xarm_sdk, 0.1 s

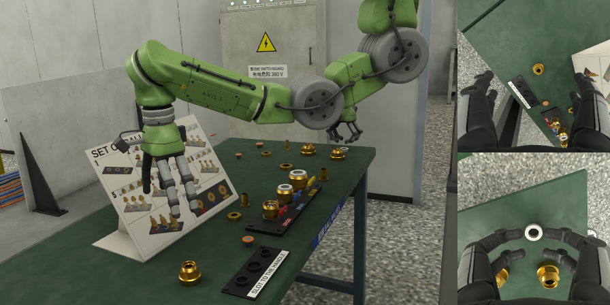R 335 -620 34, 0 0 -100, -97 26 0, 28, tips 18 -22 130, 18 21 130, -18 21 130, -18 -21 130. L 414 432 215, 0 0 -100, 86 -51 0, 126, tips 18 74 147, 18 -74 147, -18 -74 147, -18 74 147. Base. Camera -84 1045 532, 48 -83 -29, -88 -48 -8
right.set_servo_cartesian([335.5, -620.0, 34.1, 179.9, 0.1, -105.0])
right.set_gripper_position(186)
right.move_thumb(18.4, -22.1, 129.7)
right.move_index(18.4, 21.5, 129.9)
right.move_middle(-18.4, 21.2, 129.9)
right.move_ring(-18.4, -21.5, 129.7)
left.set_servo_cartesian([413.7, 431.6, 215.2, 179.9, 0.0, 59.5])
left.set_gripper_position(850)
left.move_thumb(18.4, 74.0, 146.6)
left.move_index(18.4, -74.1, 146.5)
left.move_middle(-18.4, -74.1, 146.5)
left.move_ring(-18.4, 74.1, 146.5)
base.move(0.0, 0.0, 0.0)

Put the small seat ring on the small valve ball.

right.set_servo_cartesian([335.7, -620.0, 11.1, 180.0, 0.0, -105.0])
right.set_gripper_position(160)
right.move_thumb(18.4, -19.1, 129.7)
right.move_index(18.4, 17.5, 128.9)
right.move_middle(-18.4, 17.2, 128.8)
right.move_ring(-18.4, -17.4, 128.7)
left.set_servo_cartesian([413.9, 431.6, 215.1, 180.0, 0.0, 59.5])
base.move(0.2, 0.0, 0.0)
